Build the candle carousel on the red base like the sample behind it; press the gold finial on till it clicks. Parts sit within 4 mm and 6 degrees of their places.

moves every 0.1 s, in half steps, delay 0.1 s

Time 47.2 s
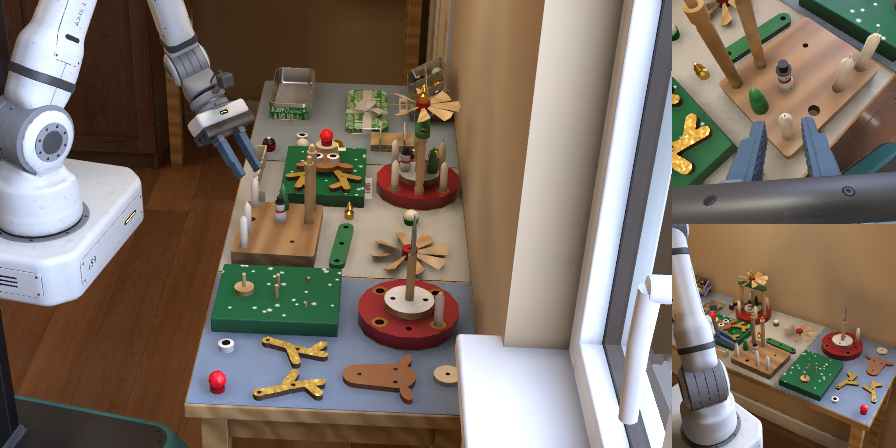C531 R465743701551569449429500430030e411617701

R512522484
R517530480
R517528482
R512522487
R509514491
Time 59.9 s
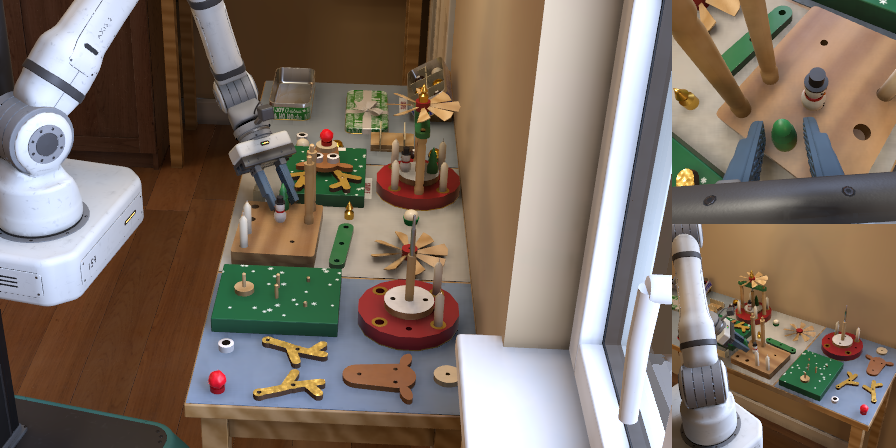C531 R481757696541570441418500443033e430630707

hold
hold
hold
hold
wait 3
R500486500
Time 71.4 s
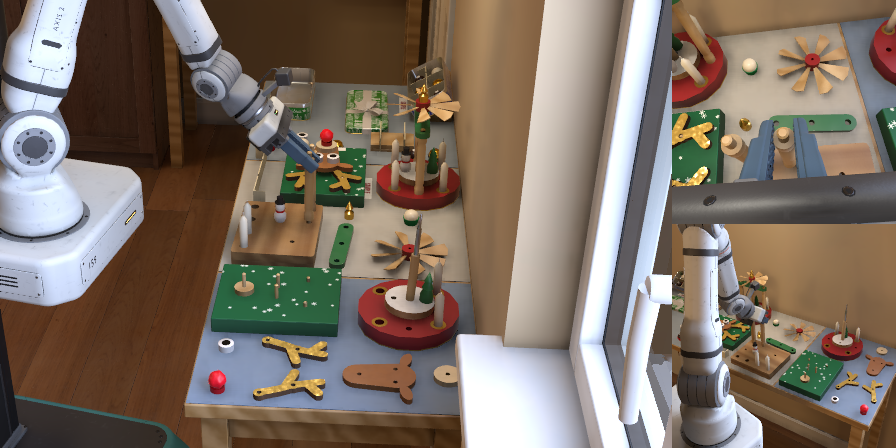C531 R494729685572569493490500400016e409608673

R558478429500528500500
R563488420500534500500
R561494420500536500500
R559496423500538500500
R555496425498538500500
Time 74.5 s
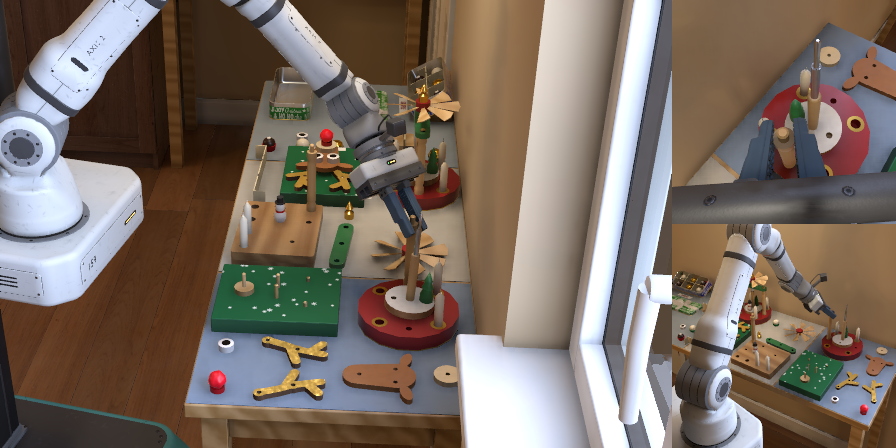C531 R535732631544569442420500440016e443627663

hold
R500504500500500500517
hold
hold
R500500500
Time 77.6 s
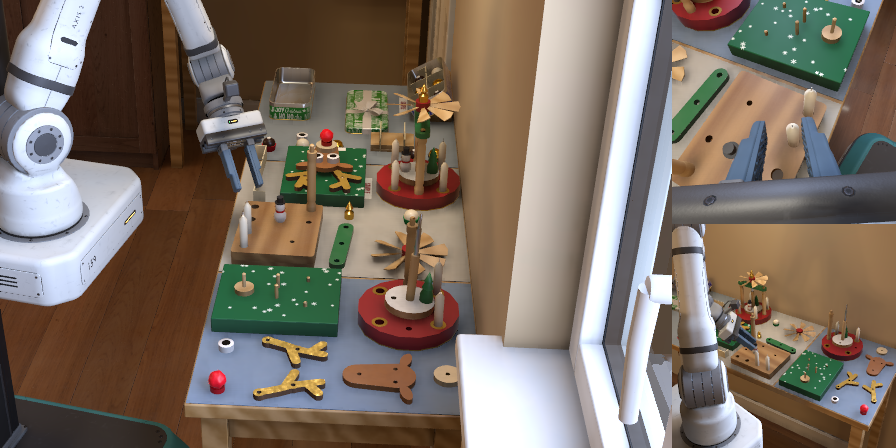C531 R464739679530569435409500458030e415615691

R492522501
R496512499
hold
hold
R502500500
hold
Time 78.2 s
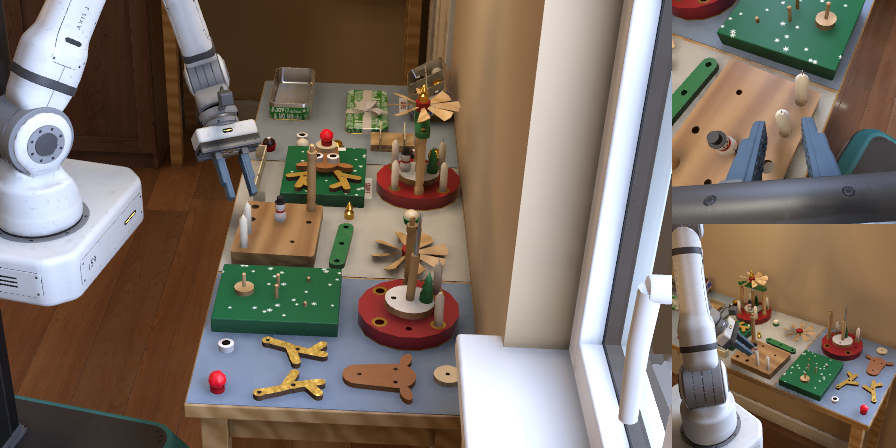C531 R463743679530569434409500458030e417617694

hold
R506510489
R513520478
R516528472500502500500
R511526475
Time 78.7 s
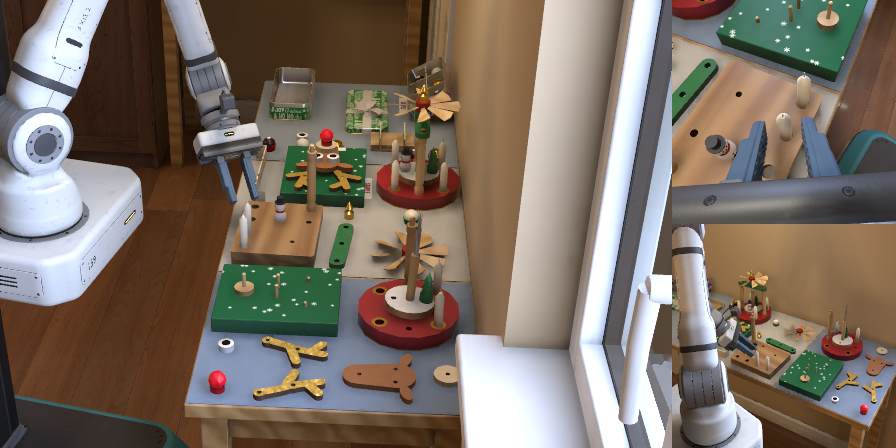C531 R464746677530570435409500458030e421619694

R506520483
R504514488
R505508495
hold
hold
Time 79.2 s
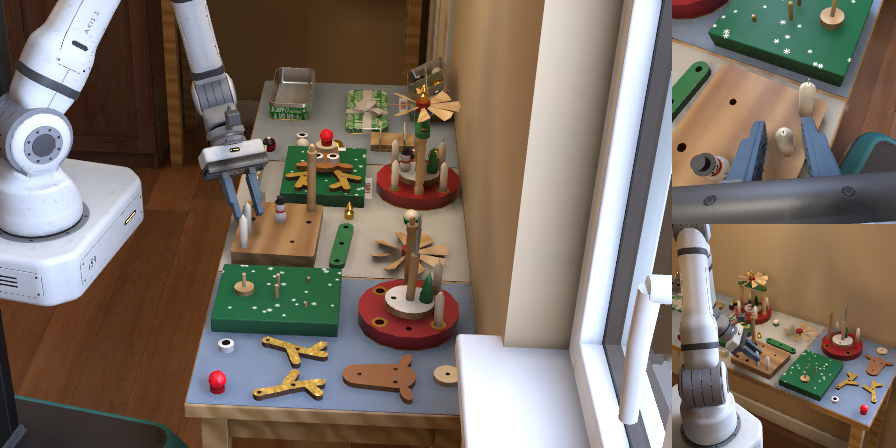C531 R466750673529569434409500459030e425621695

hold
R500500500500500500479
hold
hold
hold
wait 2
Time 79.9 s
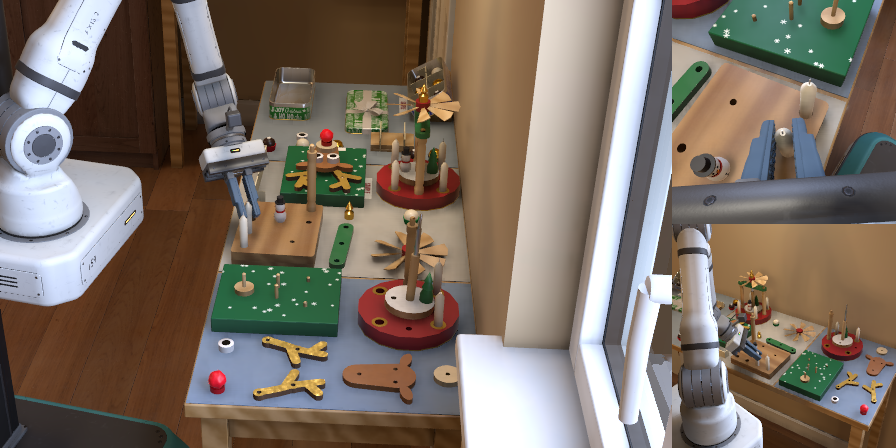C531 R466750673529569434409500459013e425621695

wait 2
R500482500
R503462496
R515446480
R532444460500498500500
R553456437
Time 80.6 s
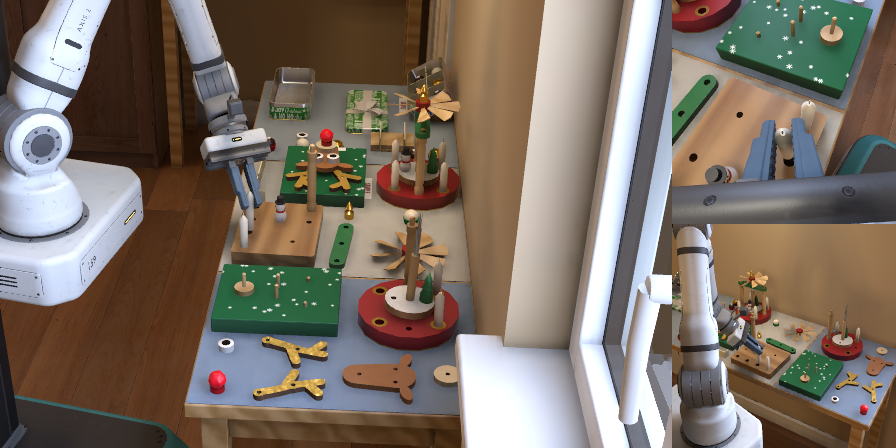C531 R469741669529570435409500459013e419615687

R567472420
R575490411
R577496410500498498500
R575502411
R575504411498496498500
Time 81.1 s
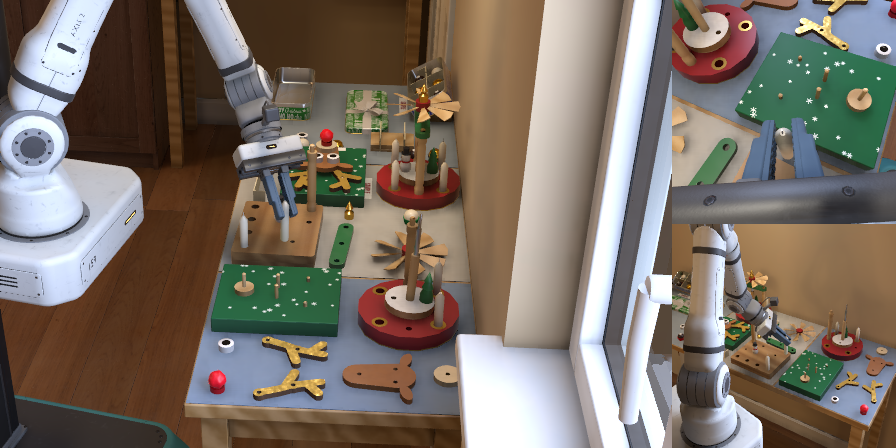C531 R485737651530570435409500458013e423615677

R577508412
R577508412
R577508412500498500500
R575510411
R575512411
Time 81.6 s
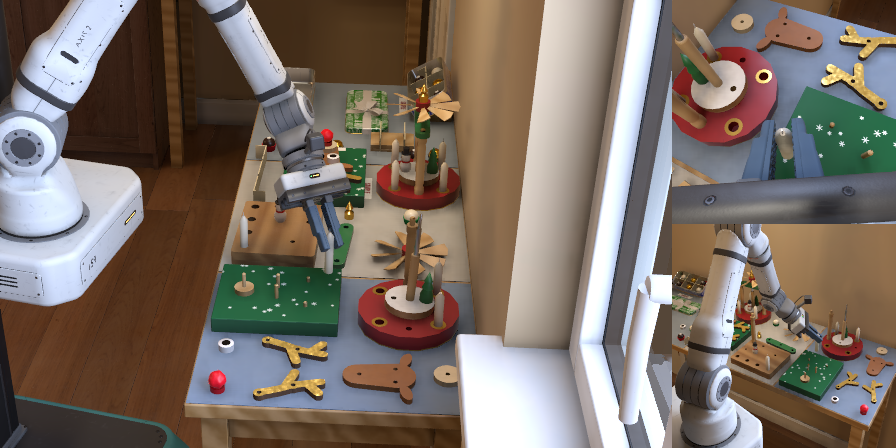C531 R505740626531570436410500456013e436621663

R574514413500498498500
R565514424
R553514439
R536514458498498500500
R524514473
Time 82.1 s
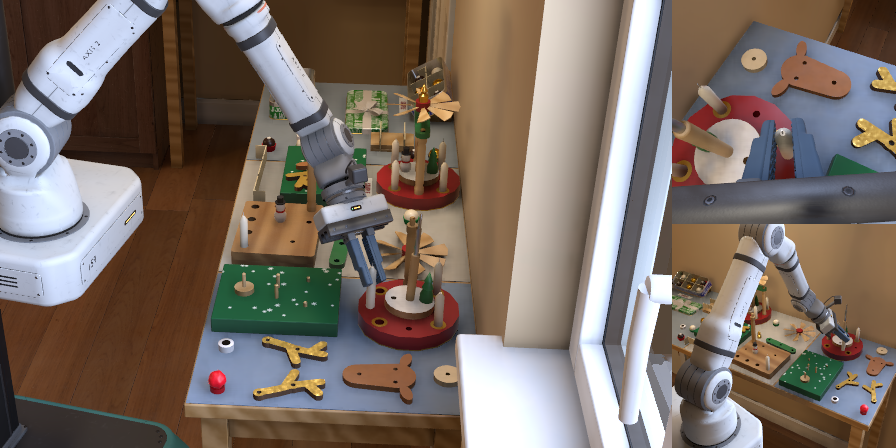C531 R519743609532570436410500456013e444628653

R514510486
R507506493
hold
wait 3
R500502500
R502506500
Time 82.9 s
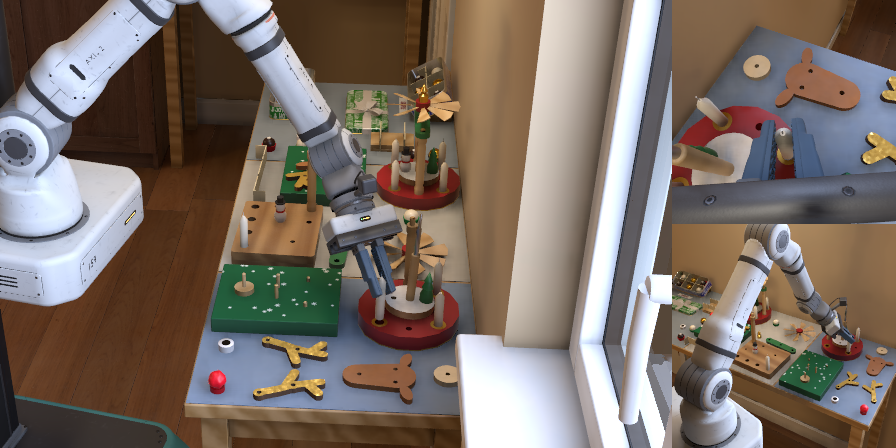C531 R521744607532569436411500455013e446630652

R502510500
R500512500
R498512500
R498512500
R500514500
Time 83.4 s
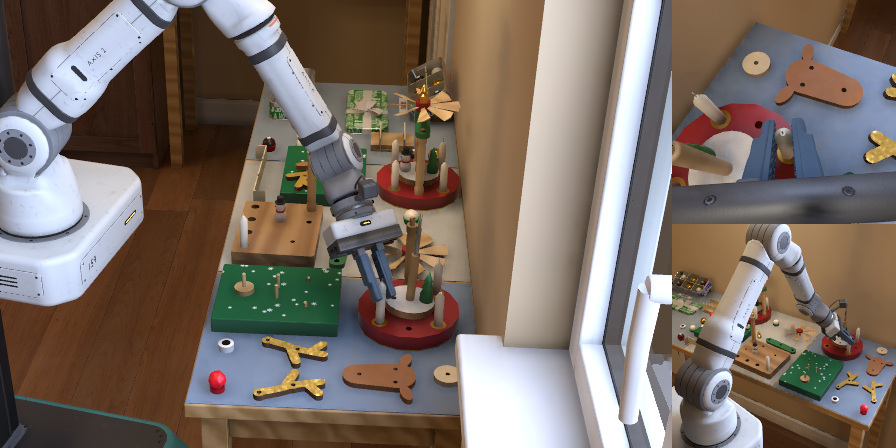C531 R521747606532569436411500455013e448631652

R500514500
R500516502
R500516502
R500518502
R500518500
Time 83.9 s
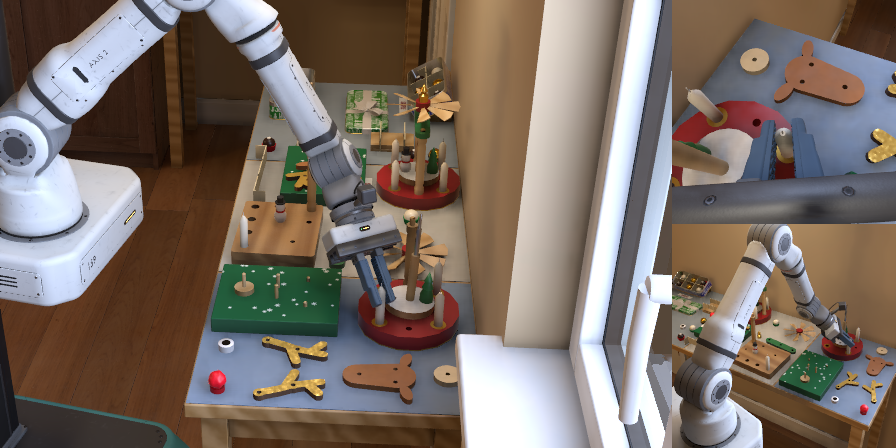C531 R521749606533569435411500455013e450633652

R500518500
R500516500
hold
hold
R502502500502500500500
hold
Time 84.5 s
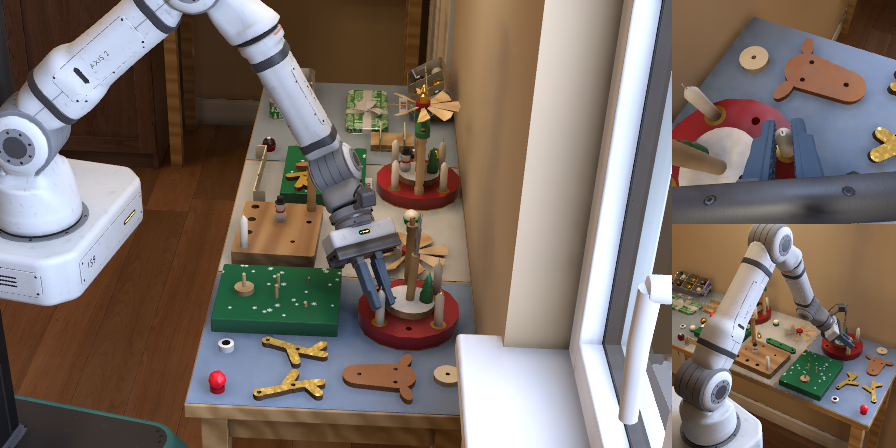C531 R521750606533569435411500455013e450634652

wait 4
R500500500500500500500
hold
hold
hold
R500500500500500500517
hold
